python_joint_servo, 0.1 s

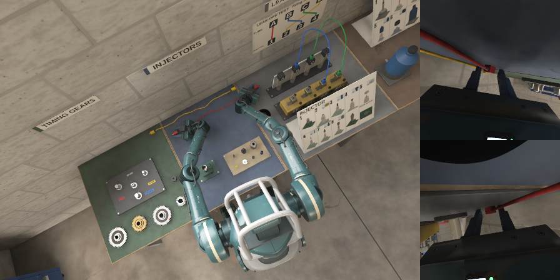R joints 80 9 -114 34 41 -68 -77, 728 -306 15, 53 -68 -50, 79 62 0, 36. L joints 83 0 -119 39 53 -85 -65, 673 223 17, 39 75 -53, -89 45 0, 36. Torso joints 334. Base. Camera 49 38 1535, 31 1 -95, -38 -91 -14
right.servo_j([1.403, 0.158, -1.995, 0.598, 0.712, -1.179, -1.338])
right.gripper.move(0.036)
left.servo_j([1.455, 0.008, -2.085, 0.675, 0.917, -1.479, -1.143])
left.gripper.move(0.036)
torso.move(0.334)
base.move(0.000, 0.000, 0.000)

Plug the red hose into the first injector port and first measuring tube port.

right.servo_j([1.401, 0.158, -1.996, 0.596, 0.712, -1.178, -1.337])
right.gripper.move(0.000)
left.servo_j([1.457, 0.013, -2.087, 0.689, 0.914, -1.477, -1.139])
left.gripper.move(0.000)
